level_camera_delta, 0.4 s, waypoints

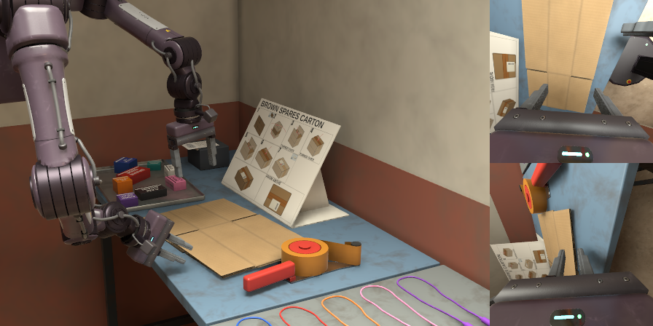R -147 638 1374, 68 57 45, -48 82 -31, 24. L -127 493 1565, 9 99 5, -79 10 -60, 90. Base. Camera 1511, 0 30 96, 100 1 0

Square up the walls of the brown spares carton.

R500500500500500499500 L518550511493415494500 B500500500
